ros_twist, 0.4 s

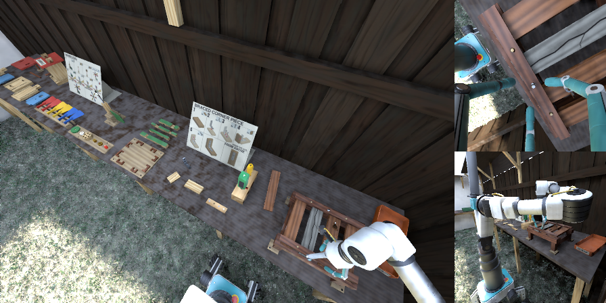R 389 -246 171, 0 0 -100, 51 -86 0, 58, tips 0 -35 199, 30 18 199, -31 18 199. Base. Camera 158 27 988, 49 29 -82, 50 -87 -1

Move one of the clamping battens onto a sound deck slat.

twist: {linear: {x: -0.001, y: 0.000, z: -0.062}, angular: {x: 0.00, y: 0.00, z: 0.00}}
gripper: {position: 0.058}
thumb: {thumb_x: 0.000, thumb_y: 0.000, thumb_z: 0.000}
index: {index_x: 0.000, index_y: 0.000, index_z: 0.000}
middle: {middle_x: 0.000, middle_y: 0.000, middle_z: 0.000}
cmd_vel: {linear: {x: 0.000, y: 0.000}, angular: {z: 0.000}}
